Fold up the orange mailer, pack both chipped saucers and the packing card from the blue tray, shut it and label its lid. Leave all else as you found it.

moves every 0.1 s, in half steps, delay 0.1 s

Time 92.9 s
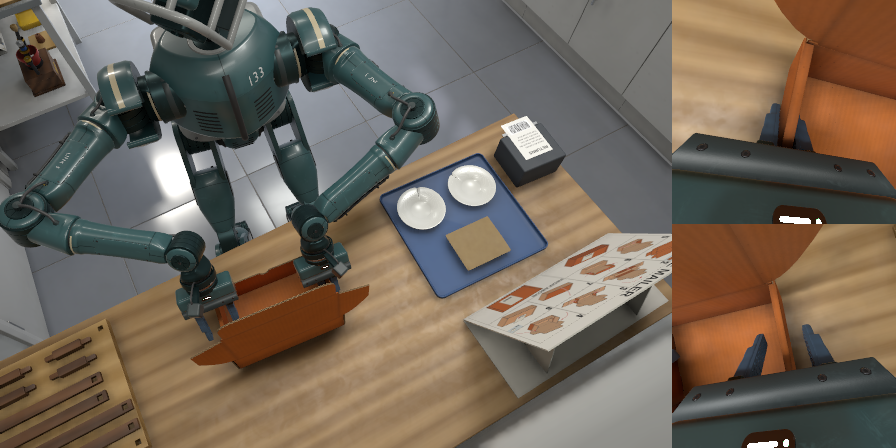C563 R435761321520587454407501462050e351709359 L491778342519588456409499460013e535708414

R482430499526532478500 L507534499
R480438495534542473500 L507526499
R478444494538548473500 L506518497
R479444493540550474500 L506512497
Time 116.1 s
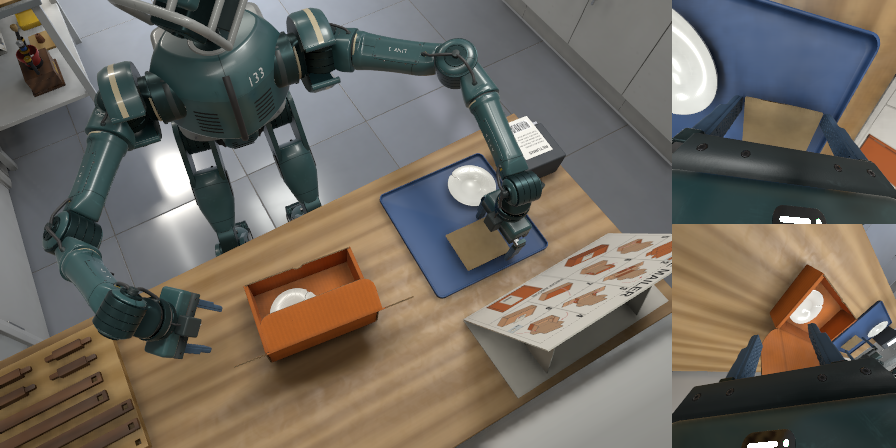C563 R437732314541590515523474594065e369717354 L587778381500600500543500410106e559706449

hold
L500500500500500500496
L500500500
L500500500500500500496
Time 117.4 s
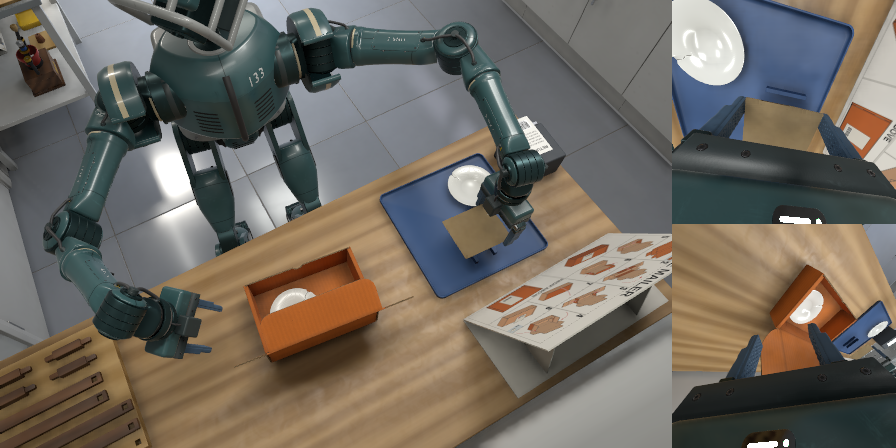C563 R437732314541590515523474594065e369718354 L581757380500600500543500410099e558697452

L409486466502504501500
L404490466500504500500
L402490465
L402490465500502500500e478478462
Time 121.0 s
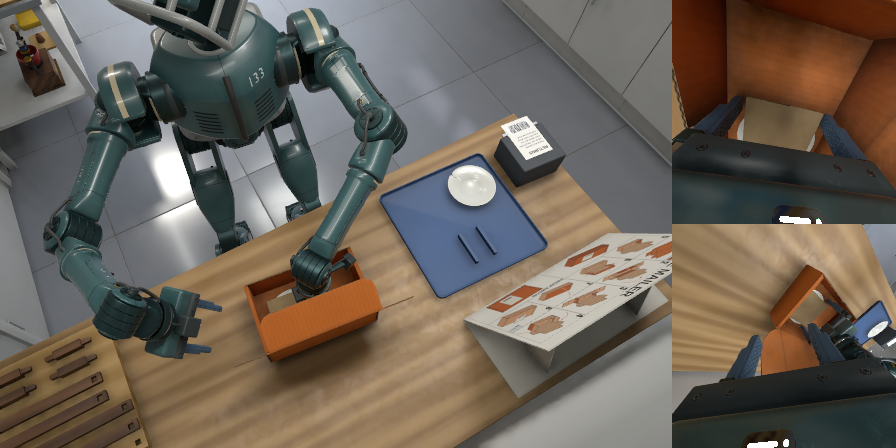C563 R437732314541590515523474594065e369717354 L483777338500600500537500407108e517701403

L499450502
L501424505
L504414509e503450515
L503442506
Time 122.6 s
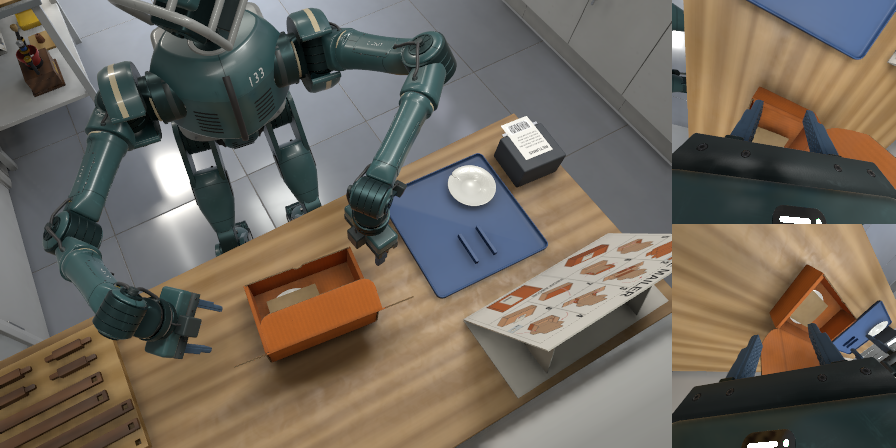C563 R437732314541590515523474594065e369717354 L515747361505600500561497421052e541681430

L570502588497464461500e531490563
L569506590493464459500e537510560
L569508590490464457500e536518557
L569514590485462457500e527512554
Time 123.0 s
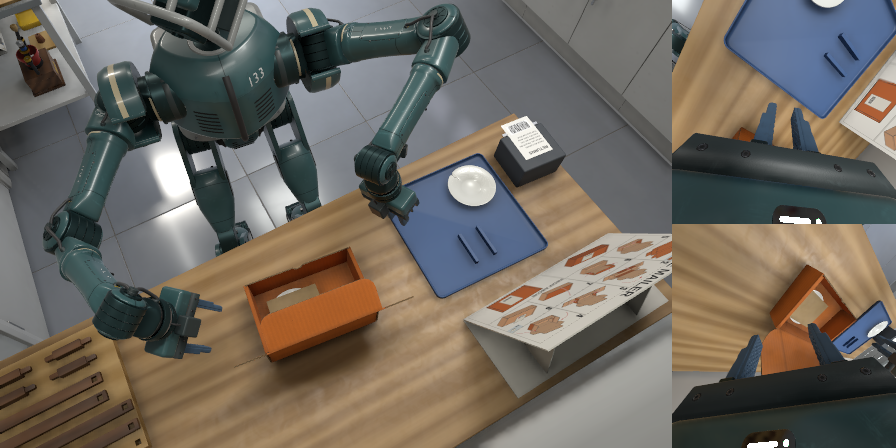C563 R437732314541590515523474594065e369717354 L530748380531595501577476441022e548680445

L567524589483460458500e529524551
L564534585478458458500e533540547
L564544582473458459500
L558546579469462462500
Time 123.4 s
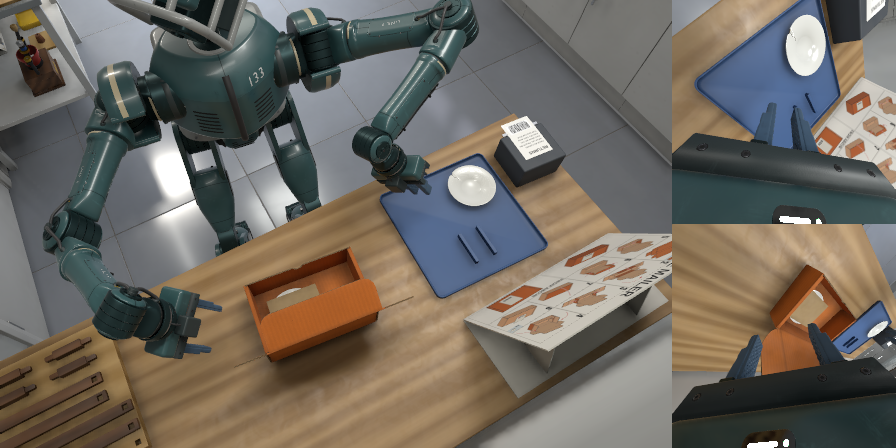C563 R437732314541590515523474594065e369717354 L545753400559581502578445470022e555686457

L552544571471468465500e527562538
L533528547481480477500
L514512520492490491500
L504504505498496496500
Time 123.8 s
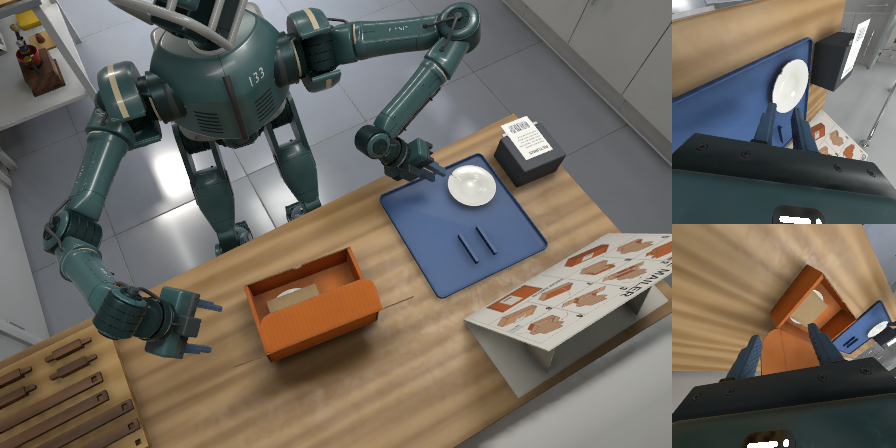C563 R437732314541590515523474594065e369717354 L556762415575566502566425500022e561697465

hold
L500500500
hold
L503502499
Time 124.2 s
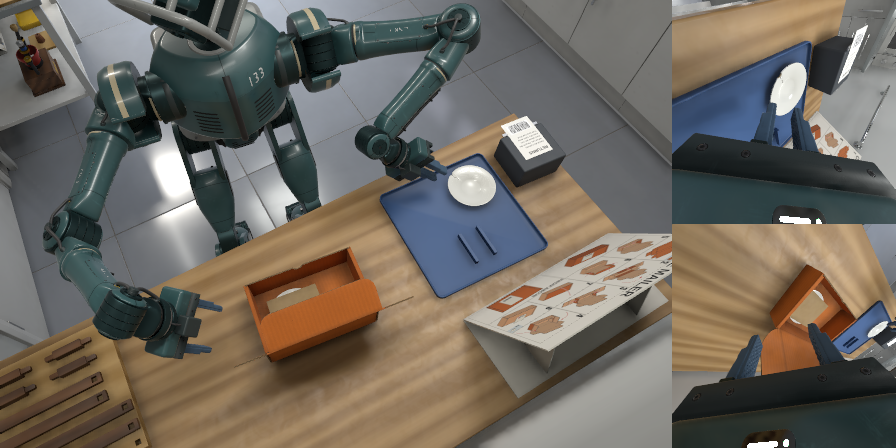C563 R437732314541590515523474594065e369717354 L556762415576564503564423503022e561698465

L514522499e507524511
L528542500e511544518
L532550500e509544517
L528548500e506538510
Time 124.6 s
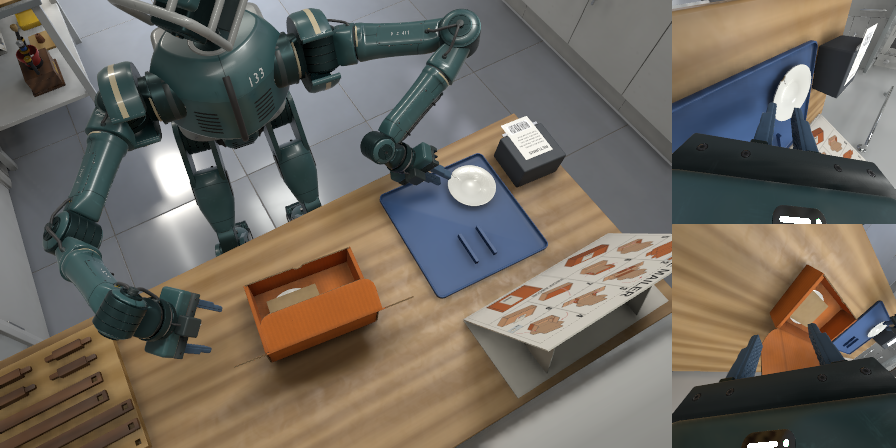C563 R437732314541590515523474594065e369718354 L560768415576564503564424502022e562703467

L516538500e505528507
L507526499e502520501
L501514498e501508498
hold
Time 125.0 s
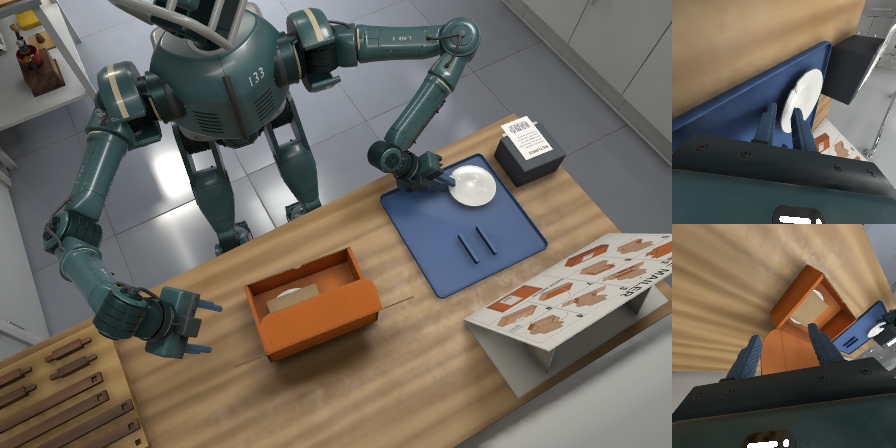C563 R437732314541590515523474594065e369717354 L563775415577564503564423502021e563709468

hold
hold
L500500500
L500496500
L510496499
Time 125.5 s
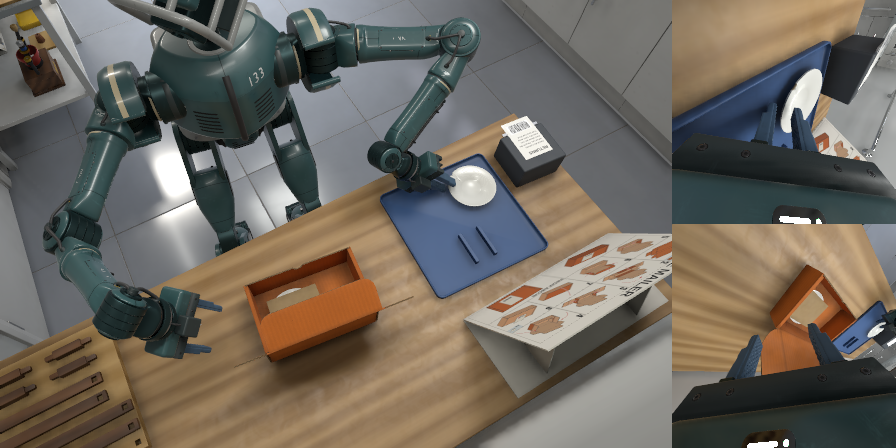C563 R437732314541590515523474594065e369717354 L564775415577564503564423502022e563709468

L521498500
L518500501e500512516
Le502512513
hold
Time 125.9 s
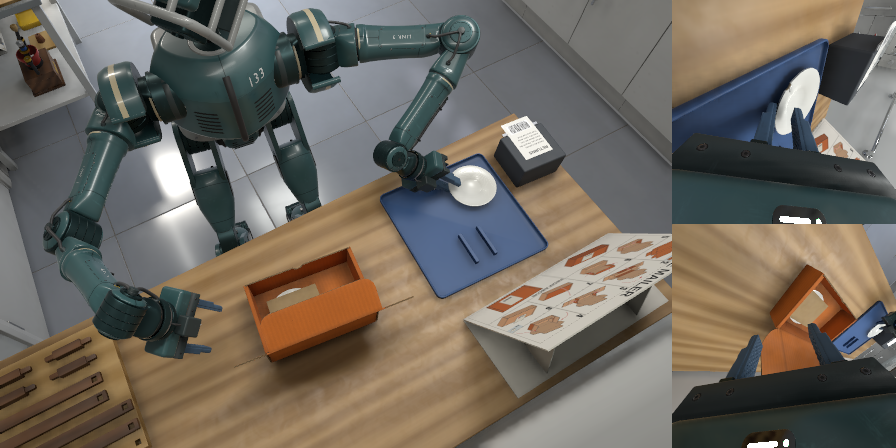C563 R437732314541590515523474594065e369718354 L567775415576564503564424502022e563710471

L500500500
hold
hold
L500500500500500500478
hold
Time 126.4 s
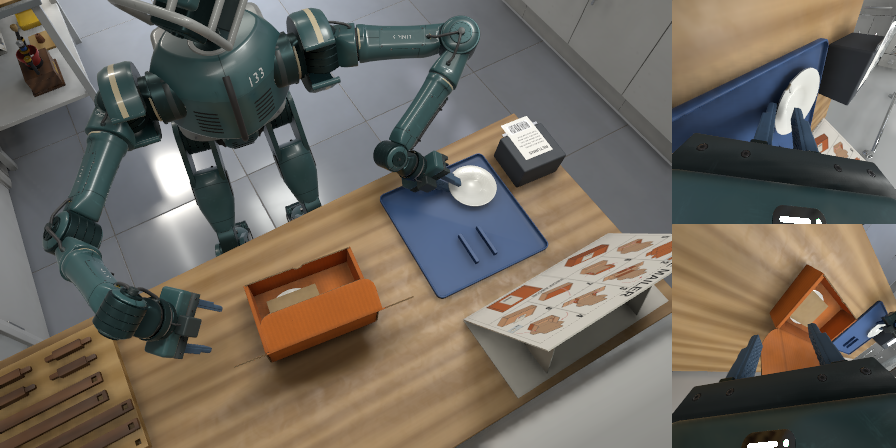C563 R437732314541590515523474594065e369717354 L567775415577564503564423502022e563711472

hold
hold
hold
hold
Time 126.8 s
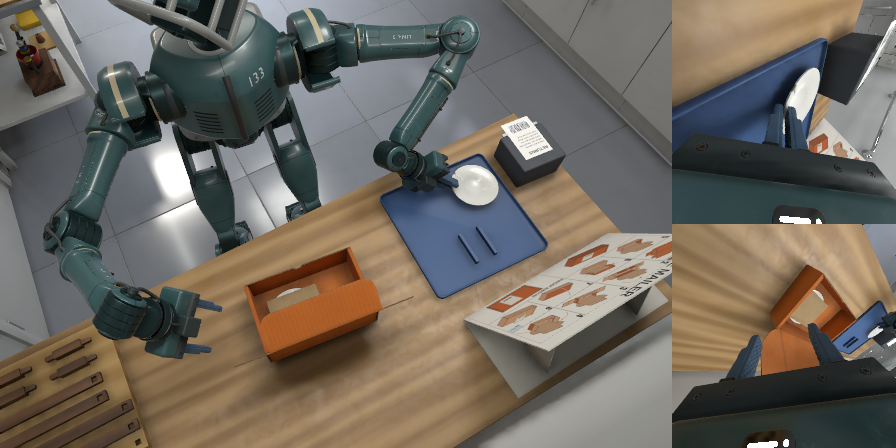C563 R437732314541590515523474594065e369717354 L567775415577564503564423502005e563711471

L500496500
L500472500
L500444500
L498418499501502503500
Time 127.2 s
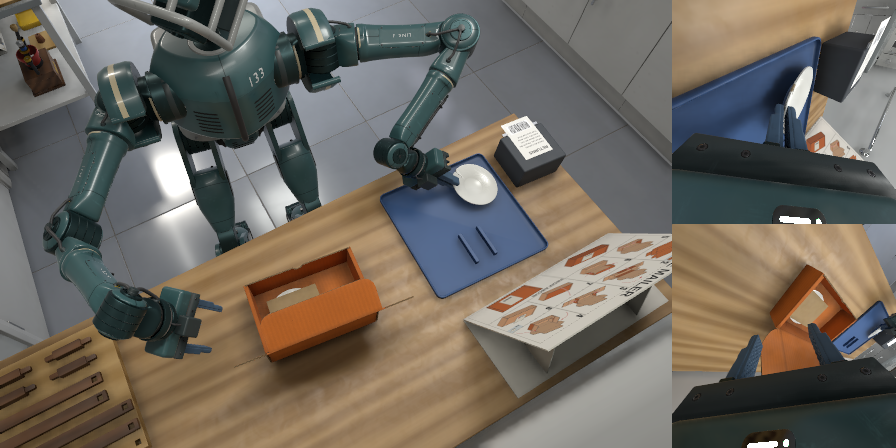C563 R437732314541590515523474594065e369717354 L567770415577564503564423502004e563710472

L496402495503504502500
L489412482514514508500
L483434470524528518500
L475456458532540525500
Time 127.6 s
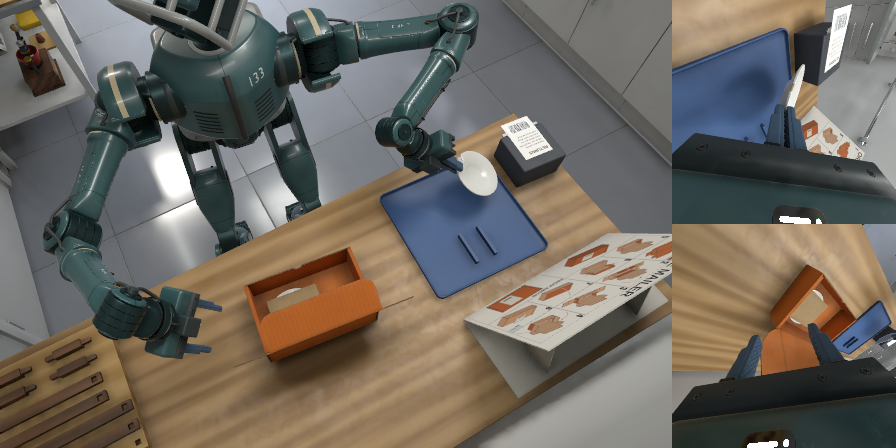C563 R437732314541590515523474594065e369717354 L565752412572569502569428491003e562707477

L469470450536548530500
L467478445535554531500e494466469
L468478443532560532500
L465480444528564532500
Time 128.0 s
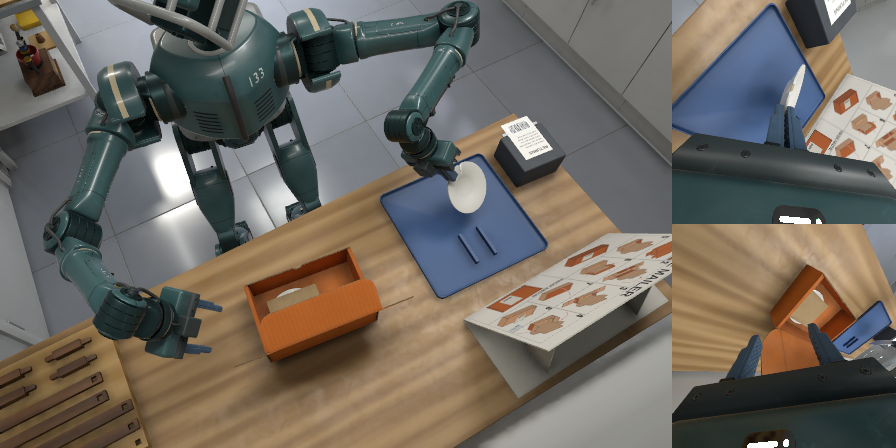C563 R437732314541590515523474594065e369717354 L558745401554584498571453448003e562700471

L465480444525566533500
L465480444522566531500
L465480444515568529500
L467480445509570528500e492488470
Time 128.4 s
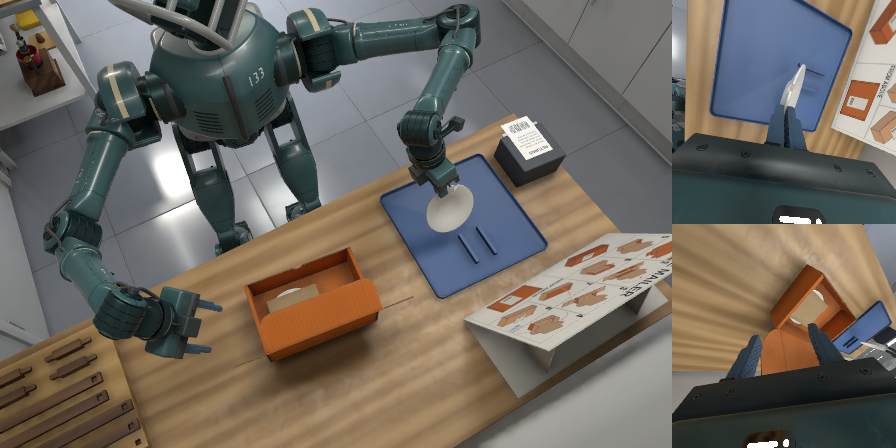C563 R437732314541590515523474594065e369717354 L551741389529595494543481412003e560696463

L465480444505572528500e491490467
L465480444500572528500e492496466
L463482444497570526500
L457482446491570525500
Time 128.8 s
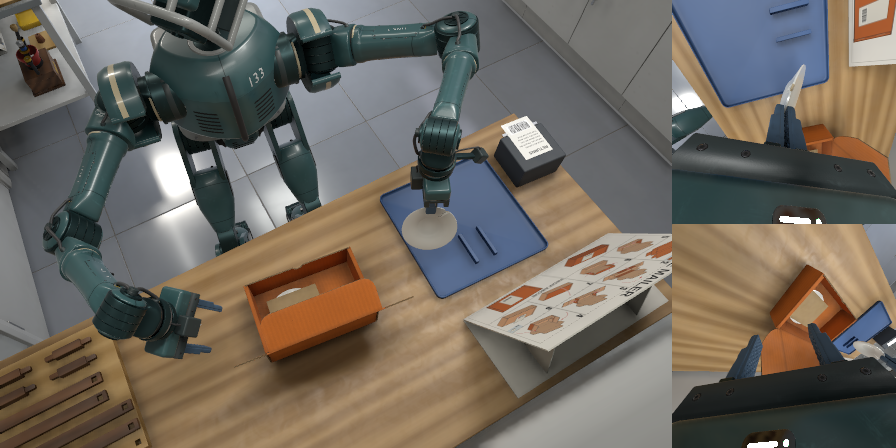C563 R437732314541590515523474594065e369717354 L542736374498599488487487402003e558694454

L449486448487568523500
L439490449483566522500
L427492450481562521500
L417496453477558519500
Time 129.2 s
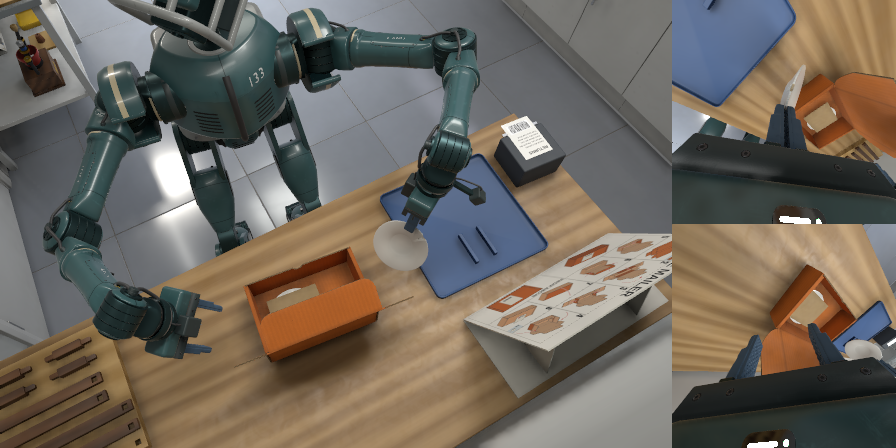C563 R437732314541590515523474594065e369717354 L530734364476596483449473418003e556696447

L406500456476556518500e484510459
L401504455474550517500
L398504456475546516500
L398510456479536513500
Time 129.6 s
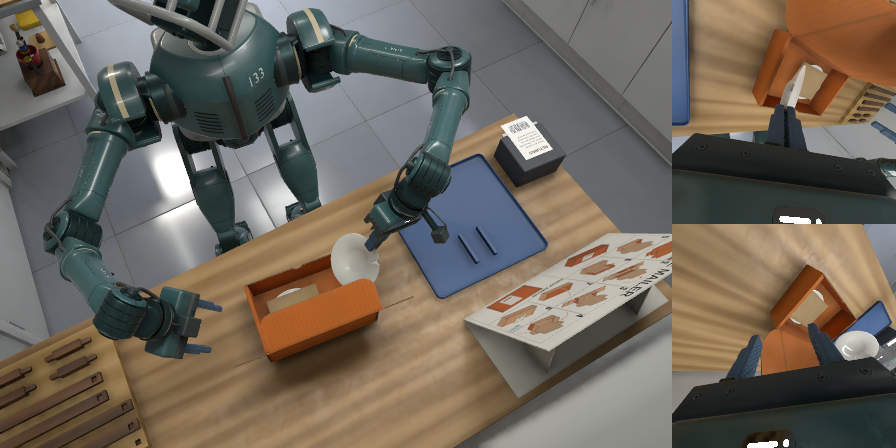C563 R437732314541590515523474594065e369717354 L509734354456588480427453451003e553699437

L399516454483524509500
L406522456491512504500
L414524460e462502453
L445516476
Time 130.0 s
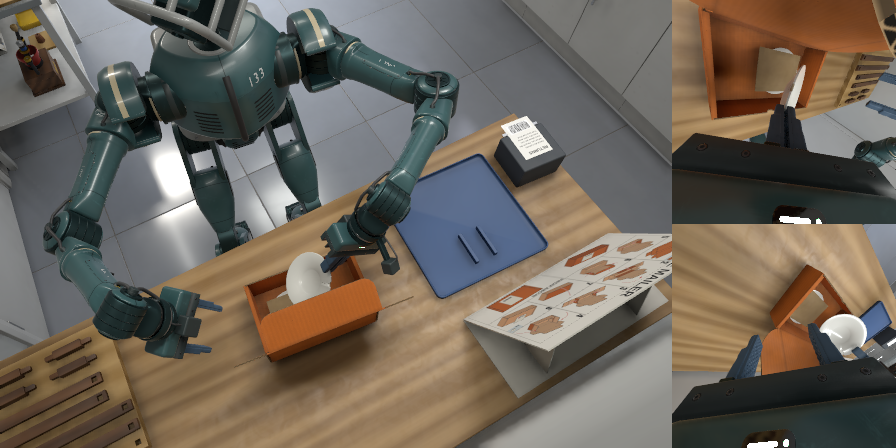C563 R437732314541590515523474594065e369717354 L487738344448583480423445469003e546704425

L478504490
L498500496
hold
L500500500499500502500
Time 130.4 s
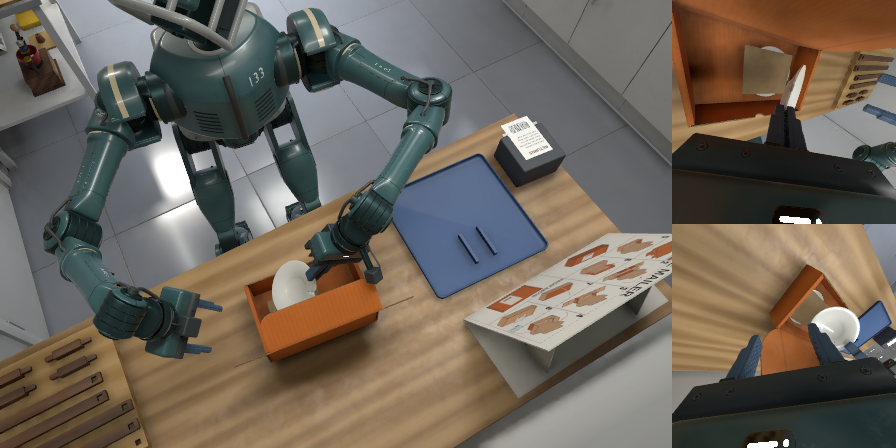C563 R437732314541590515523474594065e369717354 L482740341448583480423445469003e542703420

hold
L498504499
L488534489
L478566478
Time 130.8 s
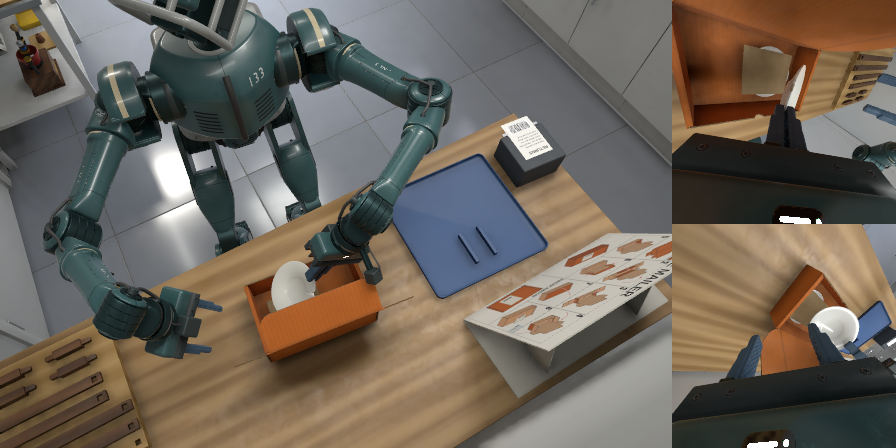C563 R437732314541590515523474594065e369717354 L482741341448583479423444469003e542704420

L482570483
L495554493
L504544498
L507538499
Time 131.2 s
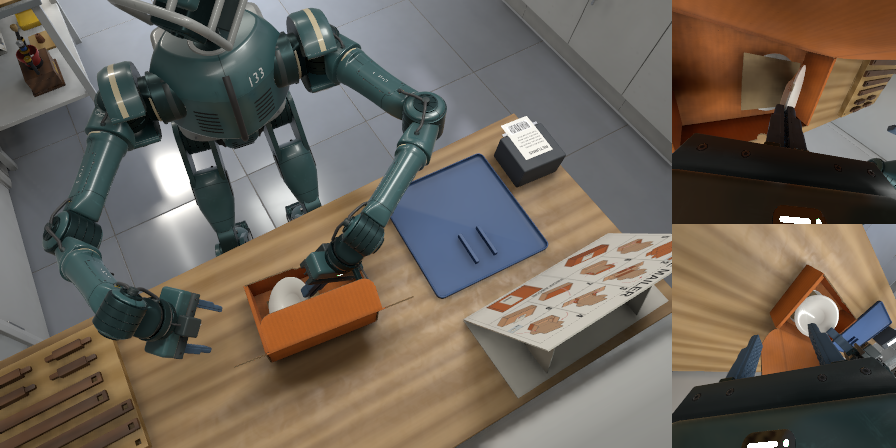C563 R437732314541590515523474594065e369717354 L479755338448583479423444469003e540710417

L507524499
hold
hold
hold
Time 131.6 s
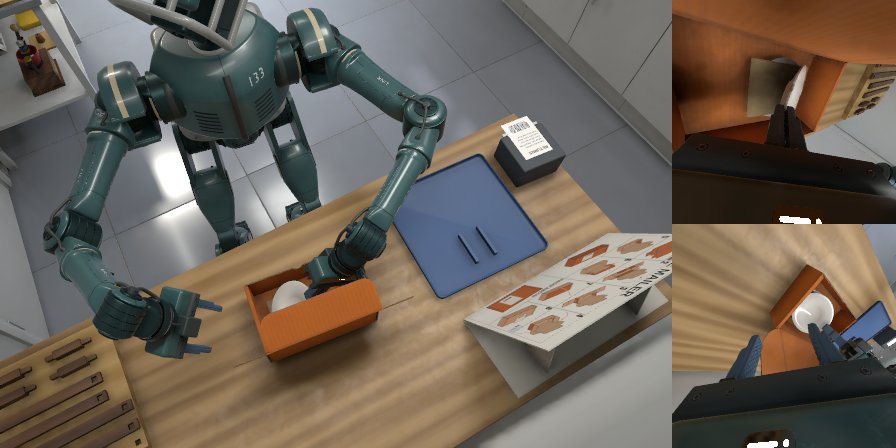C563 R437732314541590515523474594065e369717354 L480759338448583479423444469003e540713417

L505510503501498498508
L511522504502498497500
L515528506502500497500
L515528506501500494508e504500505
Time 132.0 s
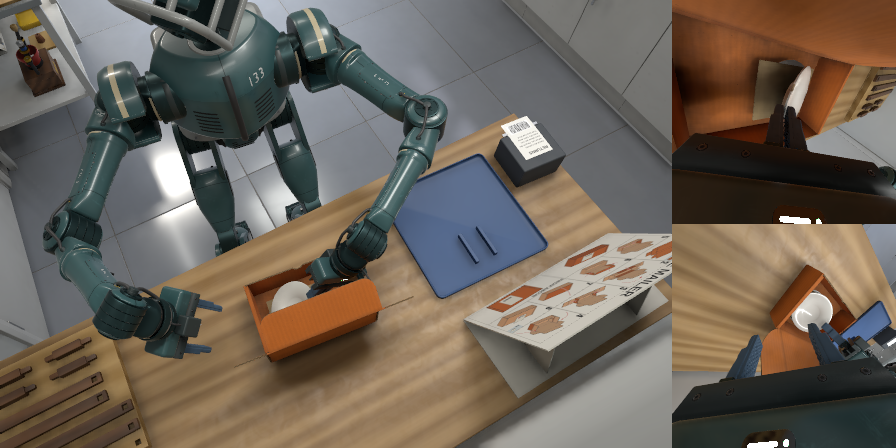C563 R437732314541590515523474594065e369717354 L482762338449584480423445468004e541714418

L513528505501500494500e502500501
L511526504503500495508e500504500
L508518502
L502506501500500500508
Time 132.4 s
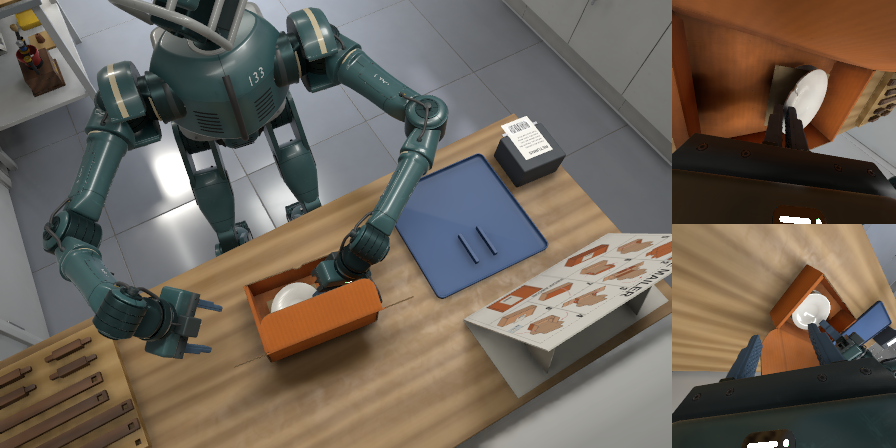C563 R437732314541590515523474594065e369717354 L484768340452586481421448467006e541715418

hold
hold
L498508499501500498510
L498514499502500497500
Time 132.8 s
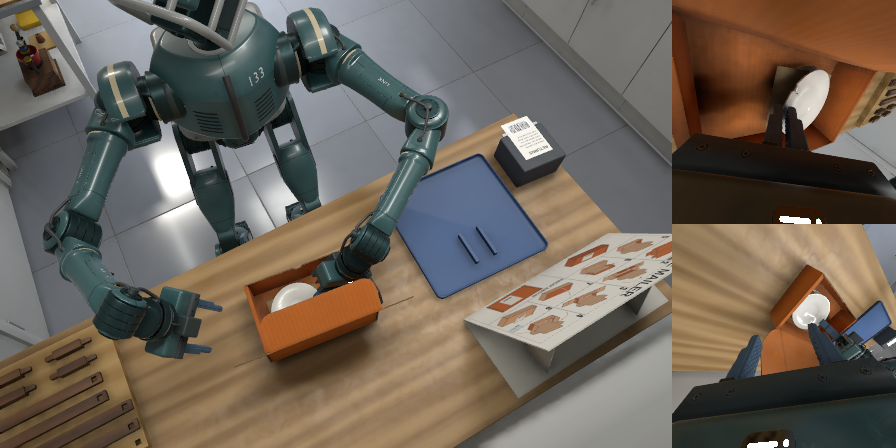C563 R437732314541590515523474594065e369717354 L485769340452586481421448468010e542715419

L498518499503500495500
L503514502
L513490505499500497500
L521462507
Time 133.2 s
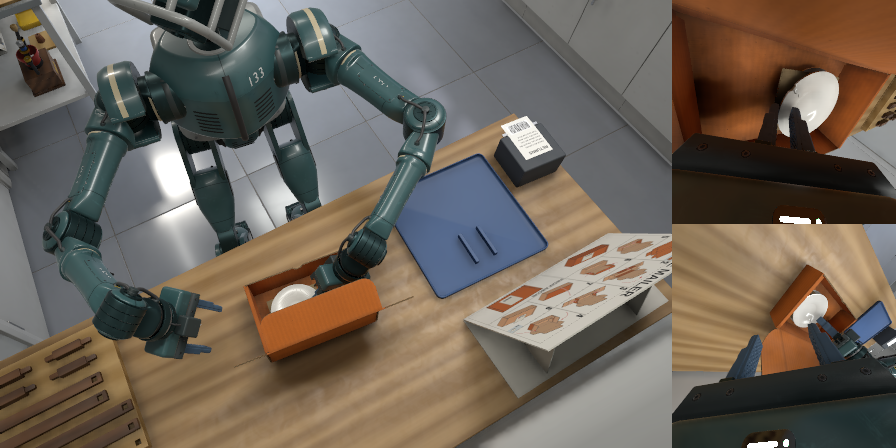C563 R437732314541590515523474594065e369717354 L485772340454587482419451467016e540716418

L519444511
L512440511
L510438510
L507444511
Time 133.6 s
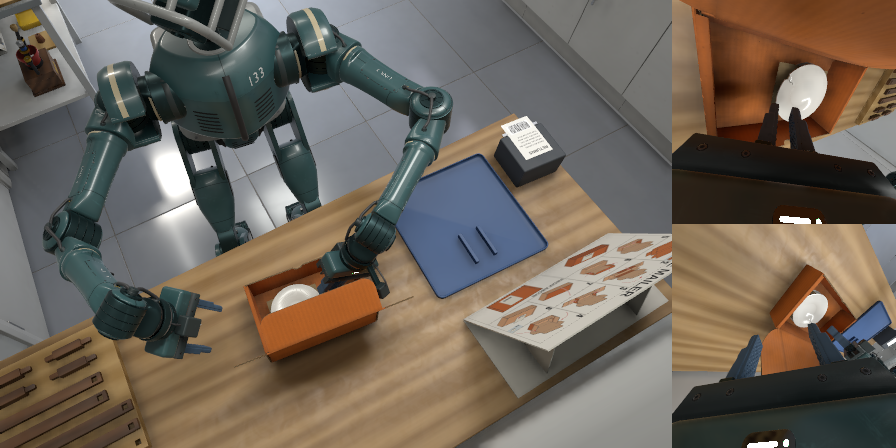C563 R437732314541590515523474594065e369717354 L489759342455587481419451467016e543711421

L505466507
L503488502
hold
L500500500
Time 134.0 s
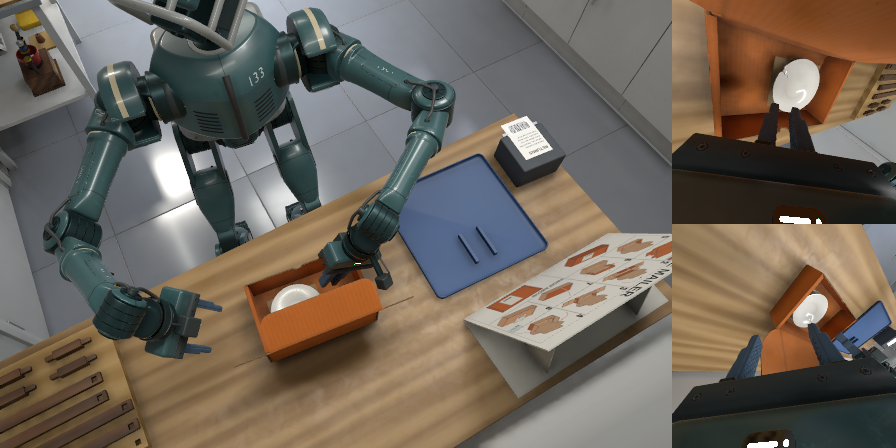C563 R437732314541590515523474594065e369717354 L490753343455587481419451467016e544708422

R501500498502500501505 L503498502504496500540
R506500490 L525486512515474506540e510482515
R508500482 L547472522525450512540
R510498478 L560464527532438513540
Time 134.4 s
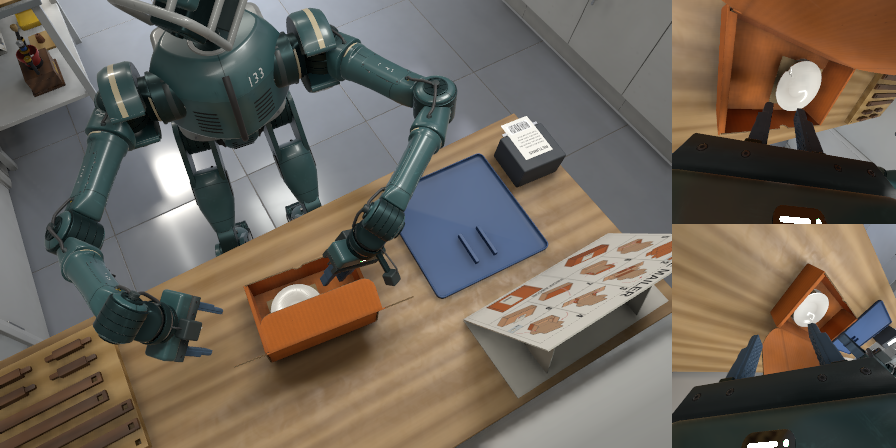C563 R437732312540590516523473594065e370717354 L493751345455587482427452452035e545706424

R511498476 L559464526533438514500
R511500476 L554468522533438514500
R511500476 L552472518534436513500
R511500476 L546476512533438512500
